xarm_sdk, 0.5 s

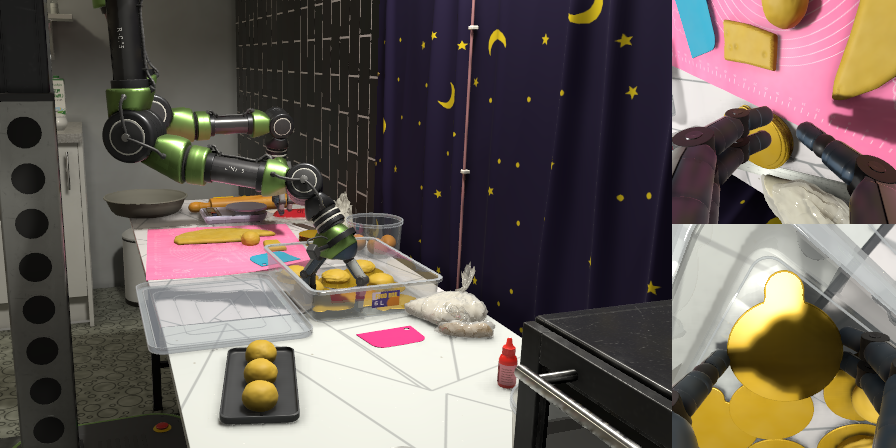R 432 -413 772, 0 0 -100, -64 77 0, 89, tips 0 -54 145, 12 52 147, -12 52 146. L 509 184 835, 1 -46 -89, -3 89 -46, 20, tips 0 19 145, 12 -18 146, -12 -18 146. Base. Camera -53 -1649 1232, 36 91 -22, 93 -36 1
right.set_servo_cartesian([432.2, -412.8, 772.3, -180.0, -0.1, -140.2])
right.set_gripper_position(602)
right.move_thumb(0.0, -54.1, 145.2)
right.move_index(11.5, 52.5, 146.6)
right.move_middle(-11.5, 52.1, 146.3)
left.set_servo_cartesian([509.5, 183.9, 835.1, -152.8, -0.1, -178.3])
left.set_gripper_position(132)
left.move_thumb(0.0, 19.1, 145.3)
left.move_index(11.5, -17.7, 146.5)
left.move_middle(-11.5, -17.7, 146.5)
base.move(0.0, 0.0, 0.0)

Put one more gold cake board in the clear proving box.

right.set_servo_cartesian([432.1, -413.2, 771.5, -179.9, -0.1, -140.2])
right.set_gripper_position(678)
right.move_thumb(0.0, -59.4, 145.2)
right.move_index(11.5, 58.5, 146.6)
right.move_middle(-11.5, 58.2, 146.3)
left.set_servo_cartesian([509.5, 184.0, 835.0, -152.8, -0.1, -178.3])
left.set_gripper_position(137)
left.move_thumb(0.0, 19.2, 145.2)
left.move_index(11.5, -17.5, 146.4)
left.move_middle(-11.5, -17.5, 146.4)
base.move(-0.1, 0.0, 0.0)
